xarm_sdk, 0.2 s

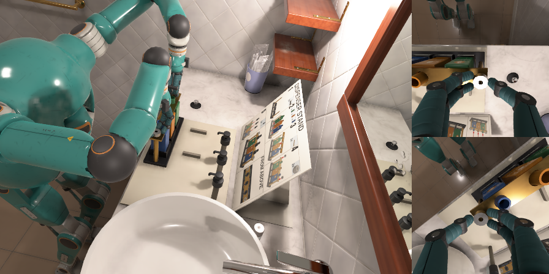R 386 4 156, 0 -1 -100, 55 84 -1, 23, tips 0 -21 145, 12 19 146, -12 19 147. L 386 240 154, 1 0 -100, 4 100 0, 24, tips 0 21 145, 12 -20 146, -12 -19 147. Base. Camera 583 -647 773, -5 73 -68, 98 18 12
right.set_servo_cartesian([386.2, 3.9, 156.0, -179.7, 0.2, 146.9])
right.set_gripper_position(154)
right.move_thumb(0.0, -20.8, 145.4)
right.move_index(11.5, 19.3, 146.3)
right.move_middle(-11.5, 19.1, 146.8)
left.set_servo_cartesian([385.6, 239.8, 154.4, -179.8, 0.8, 177.9])
left.set_gripper_position(159)
left.move_thumb(0.0, 21.2, 145.1)
left.move_index(11.5, -19.8, 146.2)
left.move_middle(-11.5, -19.1, 146.7)
base.move(0.0, 0.0, 0.0)

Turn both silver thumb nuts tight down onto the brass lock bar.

right.set_servo_cartesian([386.6, 4.8, 154.0, -179.7, 0.2, 163.9])
right.set_gripper_position(130)
right.move_thumb(0.0, -21.8, 145.4)
right.move_index(11.5, 15.3, 146.3)
right.move_middle(-11.5, 15.2, 146.8)
left.set_servo_cartesian([385.5, 239.7, 152.3, -179.4, 0.5, 194.4])
left.set_gripper_position(134)
left.move_thumb(0.0, 22.2, 145.1)
left.move_index(11.5, -15.8, 146.2)
left.move_middle(-11.5, -15.1, 146.7)
base.move(0.0, 0.2, 0.0)
